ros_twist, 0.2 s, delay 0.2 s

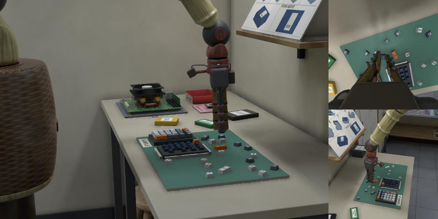R 691 -44 72, 4 0 -100, -30 -95 -1, 15. Base. Camera 131 -1502 483, 25 94 -23, 96 -26 -3

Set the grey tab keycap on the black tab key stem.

twist: {linear: {x: -0.117, y: -0.042, z: -0.002}, angular: {x: -0.03, y: 0.06, z: 2.08}}
gripper: {position: 0.013}
cmd_vel: {linear: {x: 0.000, y: 0.000}, angular: {z: 0.00}}
